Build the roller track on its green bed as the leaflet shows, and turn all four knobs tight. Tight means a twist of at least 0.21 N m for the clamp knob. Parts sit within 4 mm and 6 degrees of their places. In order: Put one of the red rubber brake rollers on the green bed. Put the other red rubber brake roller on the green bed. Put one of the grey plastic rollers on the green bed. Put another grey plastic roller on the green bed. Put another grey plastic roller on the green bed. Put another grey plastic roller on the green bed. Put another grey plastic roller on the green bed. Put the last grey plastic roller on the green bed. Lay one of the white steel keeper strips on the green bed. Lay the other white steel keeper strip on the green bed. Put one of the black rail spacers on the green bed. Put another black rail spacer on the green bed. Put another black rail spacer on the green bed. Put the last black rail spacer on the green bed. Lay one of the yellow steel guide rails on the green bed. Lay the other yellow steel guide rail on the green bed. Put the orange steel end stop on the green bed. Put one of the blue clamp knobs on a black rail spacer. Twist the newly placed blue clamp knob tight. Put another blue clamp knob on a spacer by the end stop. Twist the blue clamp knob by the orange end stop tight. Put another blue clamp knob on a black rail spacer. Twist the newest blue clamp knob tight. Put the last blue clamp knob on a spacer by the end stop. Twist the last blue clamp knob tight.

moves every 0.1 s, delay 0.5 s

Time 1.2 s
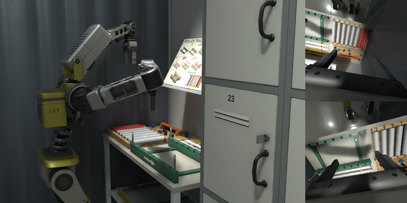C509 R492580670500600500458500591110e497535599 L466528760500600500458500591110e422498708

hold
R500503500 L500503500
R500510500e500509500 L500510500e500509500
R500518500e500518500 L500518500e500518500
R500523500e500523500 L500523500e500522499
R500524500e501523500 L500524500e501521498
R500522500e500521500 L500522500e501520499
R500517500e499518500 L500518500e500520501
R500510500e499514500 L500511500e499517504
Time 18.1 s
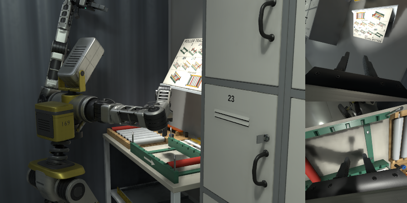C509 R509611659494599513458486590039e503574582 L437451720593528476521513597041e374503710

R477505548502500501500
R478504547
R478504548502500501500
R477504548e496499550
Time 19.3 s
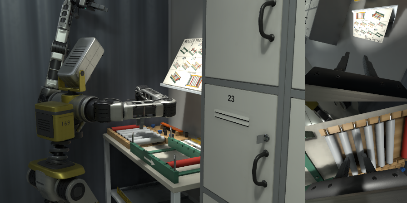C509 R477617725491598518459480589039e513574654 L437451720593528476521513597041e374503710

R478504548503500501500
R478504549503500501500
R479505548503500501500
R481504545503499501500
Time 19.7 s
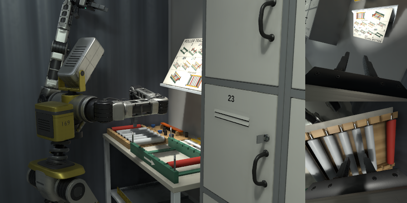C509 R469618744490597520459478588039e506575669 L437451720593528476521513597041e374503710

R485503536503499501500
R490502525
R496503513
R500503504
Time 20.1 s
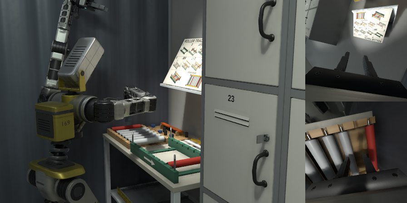C509 R457621768489597523459474588039e486575689 L437451720593528476521513597041e374503710

R501503501
R501502500
hold
hold
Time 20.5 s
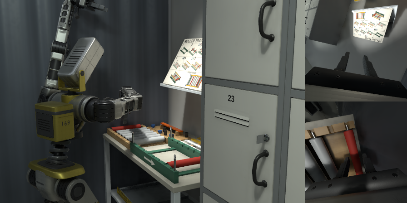C509 R451622782487596526459471587039e471575697 L437451720593528476521513597041e374503710

hold
R501504500
R502509500
R503513500501501500500
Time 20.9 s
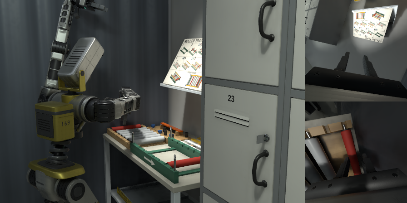C509 R451623782487596526459471586039e471576697 L437451720593528476521513597041e374503710

R502516500
R500517500500500500500
R499517500
R499513500
R500509500
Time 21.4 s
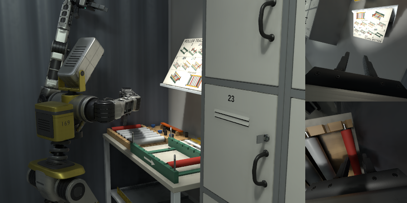C509 R452625782487596526459471586039e472577697 L437451720593528476521513597041e374503710

R500505500
hold
hold
R500500500500500500461
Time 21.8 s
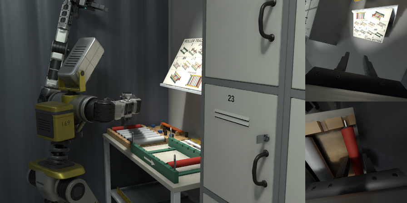C509 R452633782487595527460470587039e472580696 L437451720593528476521513597041e374503710

hold
hold
hold
R500498500
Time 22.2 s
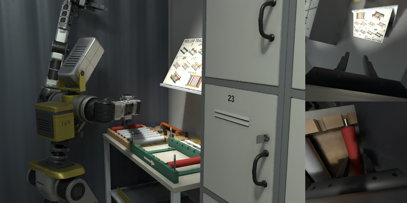C509 R452635782487595527460470586039e472582696 L437451720593528476521513597041e374503710

R501490499
R502479497
R506470488498500499500
R510466477496500498500
R516467467495500498500
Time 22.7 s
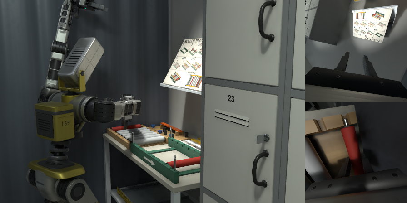C509 R452635782487595527459470586031e472582696 L437451720593528476521513597041e374503710

R520472459496500498500e539482476
R522478454496500498500
R522482451496500499500
R522485451497500499500
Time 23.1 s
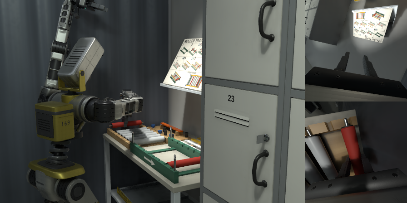C509 R454624777489596524459474587031e478576694 L437451720593528476521513597041e374503710

R523487451497500499500
R523489450497500499500
R523489450497499499500
R523490450497500499500
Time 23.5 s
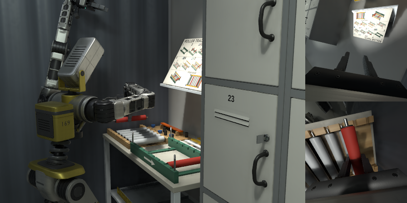C509 R463614758491598519459479589031e495570681 L437451720593528476521513597041e374503710

R524490450498500499500
R524491450498500499500
R523492450497500499500
R523494450496500499500
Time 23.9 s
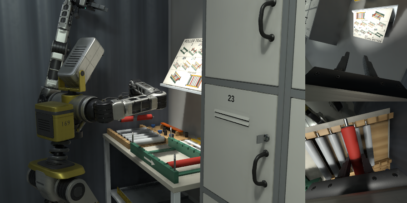C509 R473609736493599515458483589031e508568664 L437451720593528476522513597041e374503710

R524497450497500498500
R524502450497500498500e504502449
R523507450497500499500e500504448
R523512451497500499500e497507448 Le500500499
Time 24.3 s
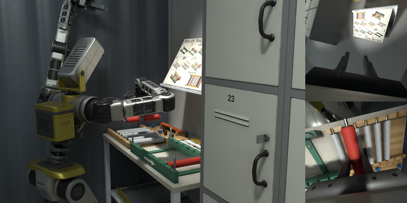C509 R483605714494599512458487590031e516568644 L437451720593528476522513597041e374503710

R523516452497500499500e492509448
R522519453497500499500e488508450
R521521455497500498500
R520523457497500498500
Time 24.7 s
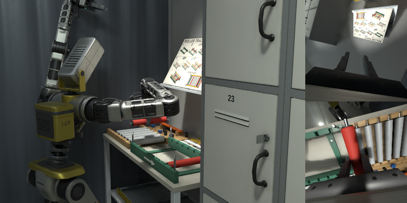C509 R493606692497600508458492590031e518569622 L437451720593528476521513597041e374503711

R519523460497500499500
R515518468498500499500
R510512478499500499500
R505508489
